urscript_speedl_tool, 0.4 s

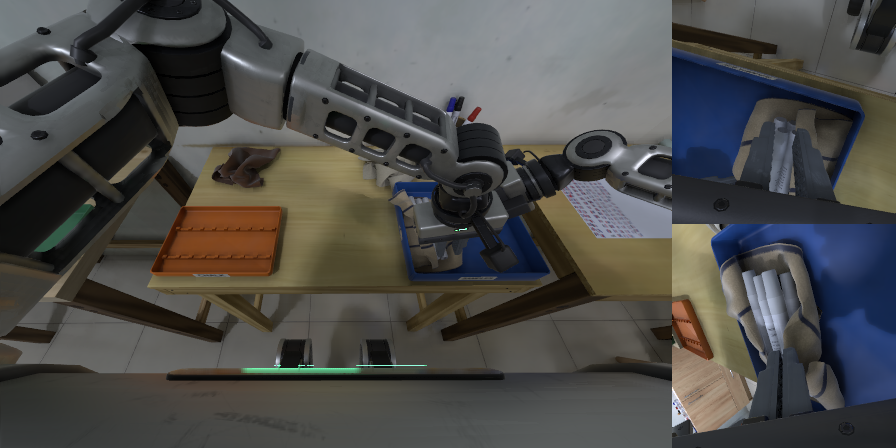R 245 376 276, -69 72 0, 72 69 0, 2. L 205 363 191, 29 96 0, -96 29 0, 18. Base. Head 0 56. Camera 441, 0 83 56, 100 0 0

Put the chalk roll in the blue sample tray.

speedl(in_tool([0.000, 0.000, 0.000, 0.00, 0.00, 0.00]), a=5) # right
rq_move(248) # right
speedl(in_tool([-0.041, 0.089, -0.060, 0.62, -0.01, 0.00]), a=5) # left
rq_move(172) # left
set_base([0.000, 0.000, 0.000])
set_head([0.00, 0.00])
